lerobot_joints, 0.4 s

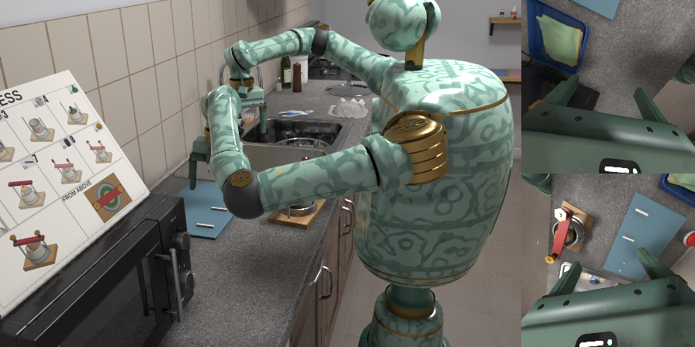R joints 118 40 -109 97 141 -103 -33, 473 -206 276, 0 1 -100, 88 48 0, 100. L joints 78 17 -64 94 123 -142 36, 483 67 221, 14 1 -99, -99 -5 -14, 100. Torso joints 431. Base. Camera 128 1126 726, 20 -90 -39, -98 -21 -4
{"right_j1.pos": 118.5, "right_j2.pos": 39.8, "right_j3.pos": -109.1, "right_j4.pos": 96.9, "right_j5.pos": 141.1, "right_j6.pos": -103.0, "right_j7.pos": -33.2, "right_grip.pos": 91, "left_j1.pos": 77.6, "left_j2.pos": 17.4, "left_j3.pos": -63.8, "left_j4.pos": 94.5, "left_j5.pos": 122.8, "left_j6.pos": -141.7, "left_j7.pos": 36.3, "left_grip.pos": 91, "t1.pos": 430.8, "forward.pos": 0.0, "left.pos": 0.0, "turn_left.pos": 0.0}

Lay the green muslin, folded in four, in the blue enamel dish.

{"right_j1.pos": 118.4, "right_j2.pos": 39.8, "right_j3.pos": -109.1, "right_j4.pos": 96.8, "right_j5.pos": 141.1, "right_j6.pos": -103.0, "right_j7.pos": -33.2, "right_grip.pos": 91, "left_j1.pos": 79.5, "left_j2.pos": 18.8, "left_j3.pos": -65.4, "left_j4.pos": 96.7, "left_j5.pos": 126.1, "left_j6.pos": -140.8, "left_j7.pos": 39.0, "left_grip.pos": 91, "t1.pos": 430.8, "forward.pos": 0.0, "left.pos": -0.1, "turn_left.pos": 0.0}
